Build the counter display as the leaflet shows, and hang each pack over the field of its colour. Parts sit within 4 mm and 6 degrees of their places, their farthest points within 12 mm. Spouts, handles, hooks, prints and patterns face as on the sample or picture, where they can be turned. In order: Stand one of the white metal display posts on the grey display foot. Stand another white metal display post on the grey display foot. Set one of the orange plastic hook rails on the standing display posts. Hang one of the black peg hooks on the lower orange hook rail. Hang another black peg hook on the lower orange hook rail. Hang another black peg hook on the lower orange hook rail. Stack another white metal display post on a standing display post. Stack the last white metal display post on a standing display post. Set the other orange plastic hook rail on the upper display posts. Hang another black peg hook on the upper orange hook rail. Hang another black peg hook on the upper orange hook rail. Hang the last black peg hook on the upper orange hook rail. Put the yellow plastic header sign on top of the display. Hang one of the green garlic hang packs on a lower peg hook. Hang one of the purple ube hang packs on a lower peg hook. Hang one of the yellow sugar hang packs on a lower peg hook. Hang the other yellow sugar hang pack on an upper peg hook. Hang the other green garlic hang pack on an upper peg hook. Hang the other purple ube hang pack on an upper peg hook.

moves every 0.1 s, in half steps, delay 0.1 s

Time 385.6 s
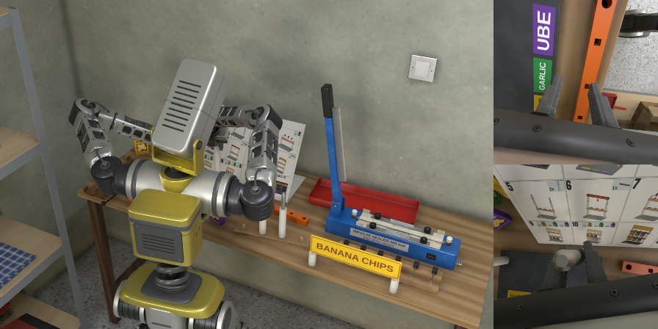C533 R468783710510587549598500479023e511713634 L428807670500600500449500414037e364720657

hold
hold
R504502482
R510506462
R513506451
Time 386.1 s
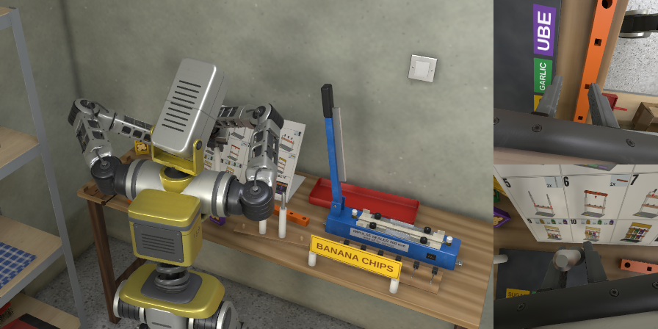C533 R469783707510587549598500480023e512712634 L428807670501600500448500414037e364720657

R512508448501502498500
R509512460
R505518476e502490496
R504520488
R500520496
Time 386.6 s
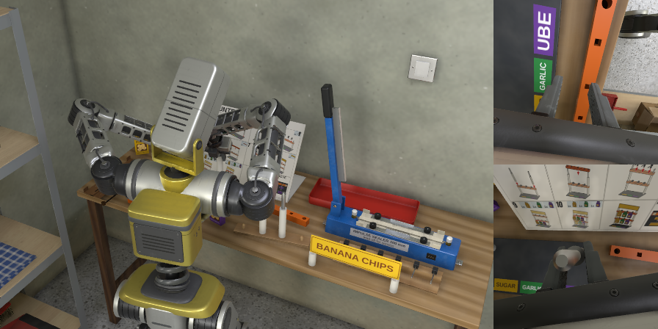C533 R471787697511586549598500479023e517706631 L428806670501600500448500414037e364720657

R498520499
R499520502
R500526500
R500540500497500501500
R500546500
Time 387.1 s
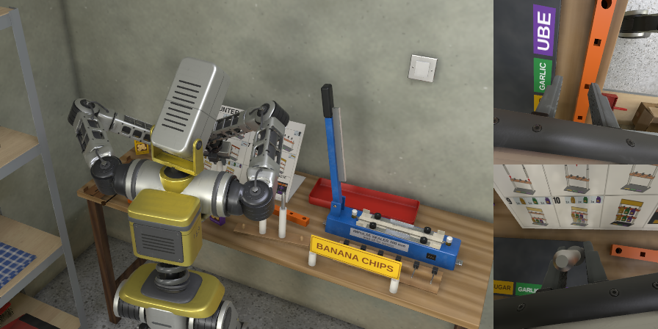C533 R471793697511586549598500479023e516710633 L428806670501600500448500414037e364720657

R500548500
R500546500 L499500502
R500544500
R500532500
hold
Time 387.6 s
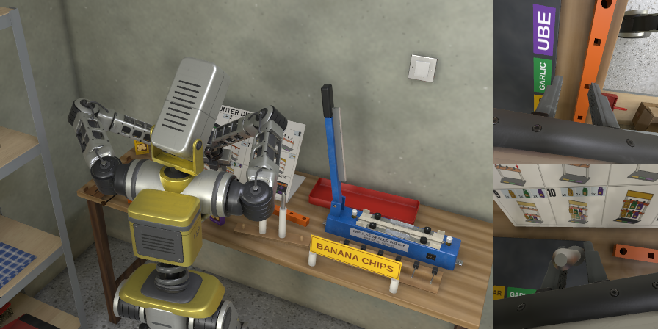C533 R471799697511586550598500479024e515713634 L428806670501600500448500414037e364720657

hold
R500510496
R500498496
R500494496
hold
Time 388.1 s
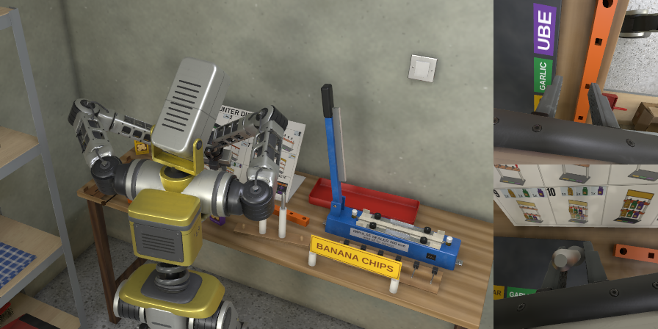C533 R471799697511586549598500479023e515713634 L428807670501600500448500414037e364720657

R499494497
hold
R499494497500500500517
hold
hold
hold
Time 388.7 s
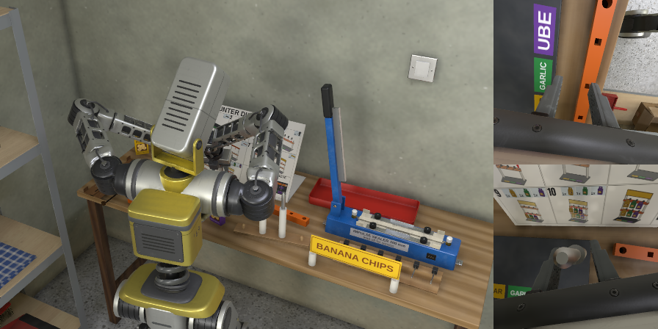C533 R471798696510586549598500479040e515713634 L428806670501600500448500414037e364720657

R500498500 L496502498
R499480493 L481500493500496500500e480510490
R497458487 L463500488500492500500e459518480
R495442482 L456500485500490500500e454516475
R498434477498500499500 L460500487500490500500
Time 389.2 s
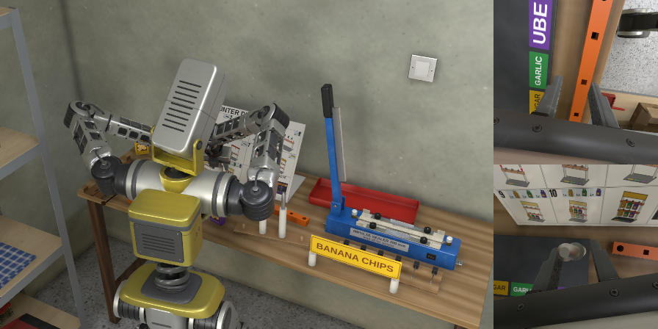C533 R471792694511586549598500479040e517707631 L422806668500600500452500412037e357723653

R515430461497502501500e524446470 L478502491
R537430444495504502497
R561440432493506501500
R580454424492508503500
R587460420492508503500
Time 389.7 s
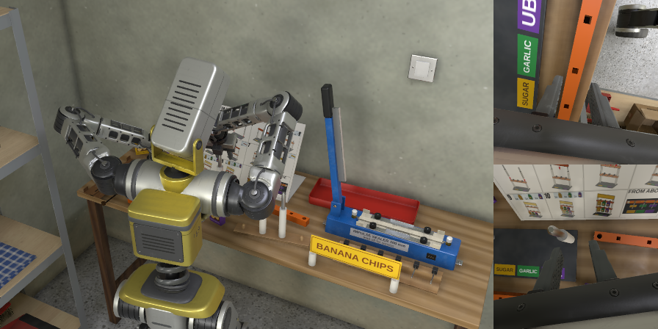C533 R478775682511588546597500476037e527695622 L418807667501600500455500411037e354723651

R587460418490508502500e585472419
R587460418490508502500e582478411
R590460418490508502496e583492405
R590458418490508502500e582504398
R587460418490510502500e577518395 L500500500
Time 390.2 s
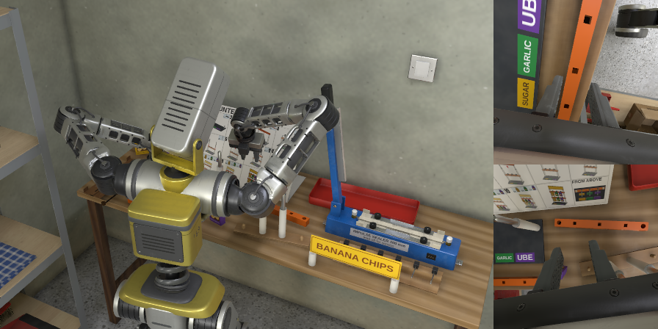C533 R505762658512592538595501469033e556690593 L419807667501600500455500411037e354723652

R587460418490510502500e573538393
R587460418489508504497e571562397
R587460418489508504500e565580405
R587460418490508502500e551584411
R587460420490508502500
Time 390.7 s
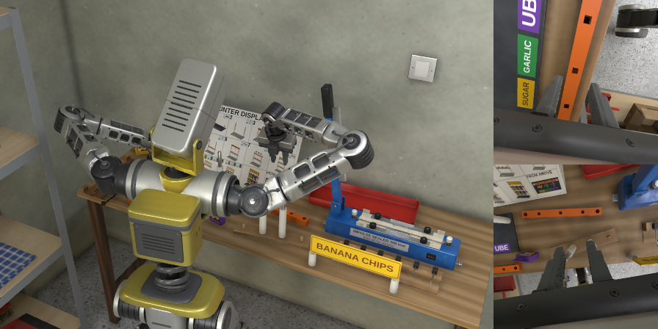C533 R528751635511595530592501461030e574707565 L419807667501600500455500411037e354723651

R579462427491508500500
R562472444491506500500
R544482461493504501497
R524490478496504500497
R508496493498502499500
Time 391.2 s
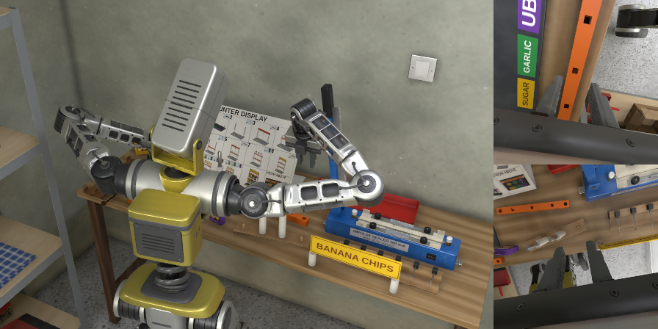C533 R544743620511597524590500457027e577720554 L418807667501600500455500411037e354723651

R502500501
hold
hold
hold
L499518502e503518504
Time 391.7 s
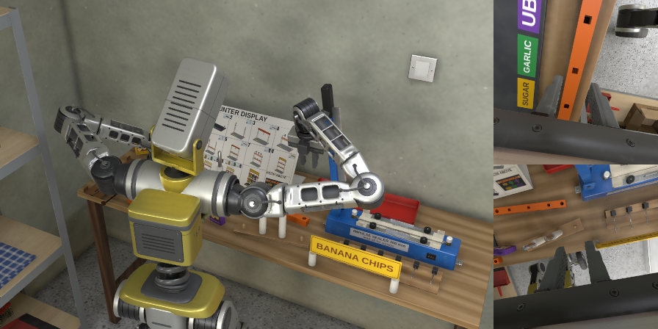C533 R545742619511597523590500456027e577720554 L418807667501600500455500411037e354723652

L499538502e504534506
L499552502e504534509
L500558500
L500550500502500501500
L500538500
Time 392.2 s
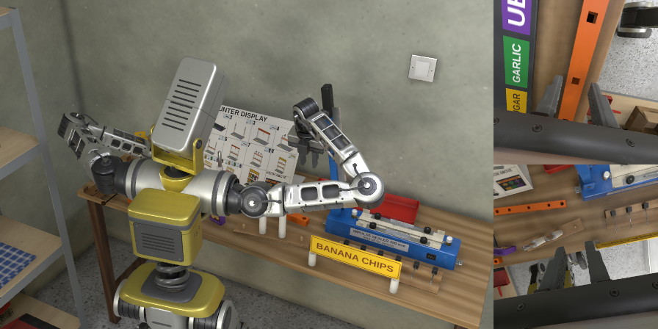C533 R545743619512597523590500456027e577720554 L418820667500600500455500411037e356731654

L500530500500500500500
L500526500
L500516500
hold
hold
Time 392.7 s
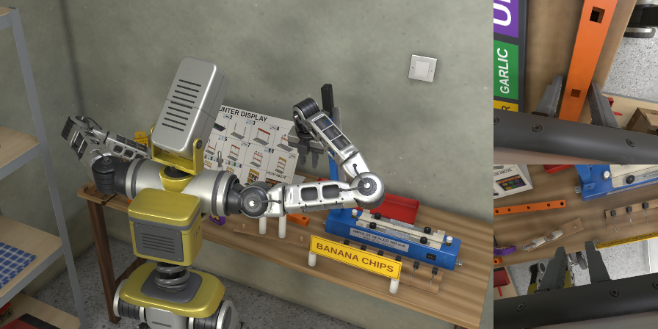C533 R545743619511597523590500456027e577720554 L418825667500600500455500411037e357734655

L500498500500500500463
hold
L500500500
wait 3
R501500498500508500500 L500480500
R501500498500514500500 L501458503
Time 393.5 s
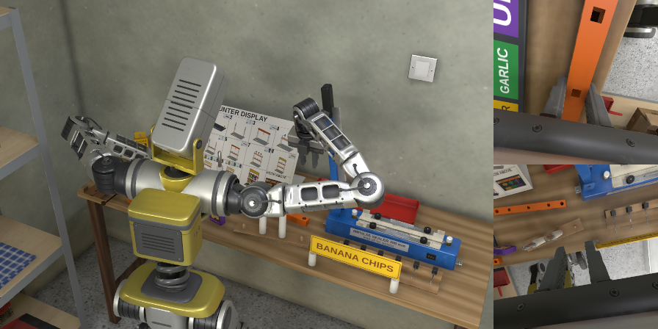C533 R545743619512597523589500455027e577720554 L418825667500600500455500411026e357734655

R501500498500510500500 L505438512
L513424524
R500500500 L522416542
L530412557e526460511
L533412563e538456514
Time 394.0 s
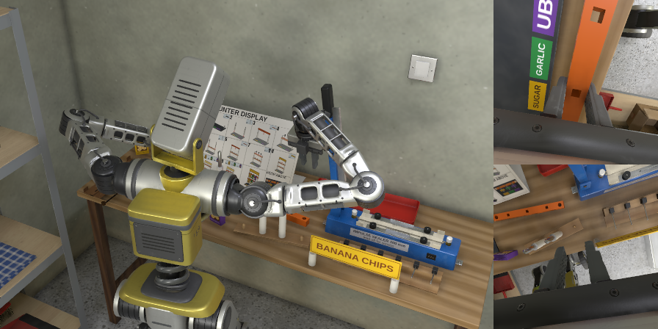C533 R545743619513597522587500450027e577719554 L423803676500600500455500411026e358724655

L533412563
L533410563500502500500
L533412563
L531418560
L529426555
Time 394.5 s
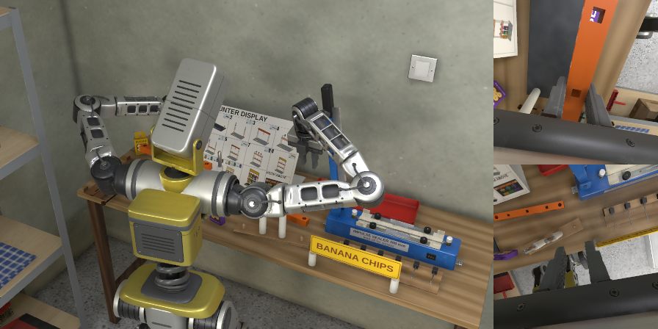C533 R545742619513597522587500450027e577720554 L432779693500600499454499411026e370715658

L522440542
L515460528502502501500
L506480514
L502494505
hold
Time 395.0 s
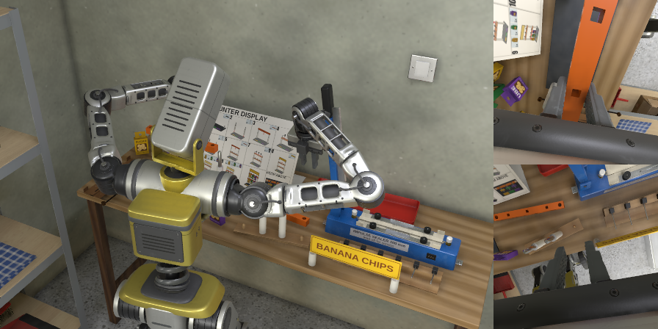C533 R545743619513597522587500450027e577720554 L435769700499600500453500412026e376712660

hold
hold
L509506518
L518514536500498500500
L523518543
L522518542
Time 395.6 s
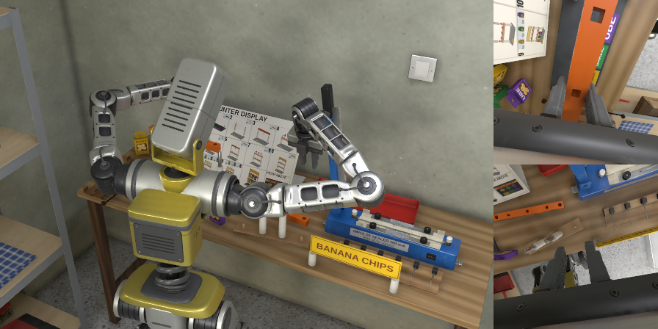C533 R545743619513597522587500450027e577720554 L439772707499600500454499411026e382715662

L513520527
L505522512
L501520503
L500518500e500502500
L500524500e500504500
